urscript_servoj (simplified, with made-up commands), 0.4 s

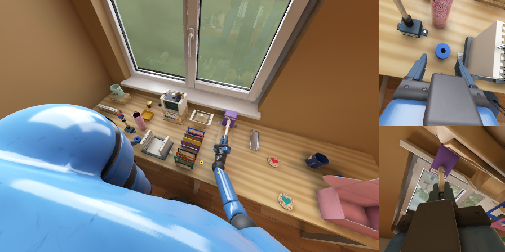R joints -35 12 57 -125 -33 -90, 626 46 95, 99 15 0, -12 76 -64, 15. L joints 80 4 96 38 -84 -68, 293 617 77, 65 11 -75, 18 -98 0, 72. Torso joints 684. Base. Camera 95 36 842, 53 29 -79, 48 -88 0
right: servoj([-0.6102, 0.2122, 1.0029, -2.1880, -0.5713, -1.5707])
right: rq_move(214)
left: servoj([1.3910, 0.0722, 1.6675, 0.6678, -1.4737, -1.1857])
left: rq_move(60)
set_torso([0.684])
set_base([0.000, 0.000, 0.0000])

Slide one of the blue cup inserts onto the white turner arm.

right: servoj([-0.6116, 0.2116, 1.0063, -2.1738, -0.5652, -0.7431])
right: rq_move(255)
left: servoj([1.3908, 0.0728, 1.6666, 0.6676, -1.4735, -1.1856])
set_base([0.000, 0.000, 0.0003])
